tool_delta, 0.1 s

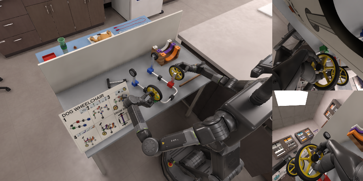R 377 1020 954, -68 0 -73, -68 -36 64, 36, tips 15 21 125, 24 72 126, 6 72 125, -10 41 66, -21 39 59. L 144 1017 706, 69 0 73, -25 -94 24, 36, tips 15 -21 124, 24 -72 125, 7 -72 126, -10 -40 66, -22 -39 59. Base. Camera 1179, 3 81 59, 100 -3 0

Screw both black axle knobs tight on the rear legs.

R500500500500500500496t500504500i500496500m500497500l501500500 L500500500500500500497t500497500i500502500m500504500r500500499l500500500 B500500500
